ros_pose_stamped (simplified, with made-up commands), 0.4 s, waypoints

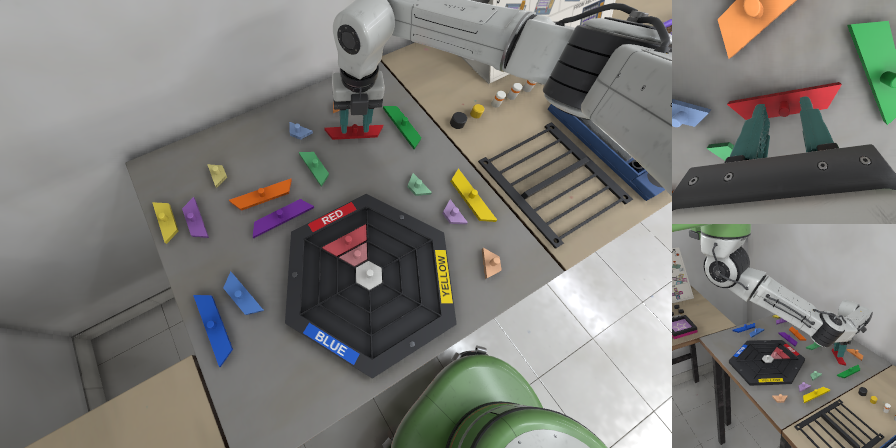R 806 -228 33, 0 0 -100, -66 -75 0, 38. Base. Head -45 66. Camera 485 153 608, 29 -29 -91, -71 -71 0
pose: {position: {x: 0.8060, y: -0.2276, z: 0.0332}, orientation: {x: -0.935, y: 0.353, z: 0.000, w: 0.000}}
gripper: {position: 0.0377}
base: {forward: 0.0000, left: 0.0000, turn_left: 0.000}
head: {pan: -0.785, tilt: 1.151}

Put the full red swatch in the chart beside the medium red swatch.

pose: {position: {x: 0.8057, y: -0.2285, z: 0.0235}, orientation: {x: -0.935, y: 0.353, z: -0.002, w: -0.001}}
gripper: {position: 0.0000}
base: {forward: 0.0002, left: -0.0001, turn_left: 0.000}
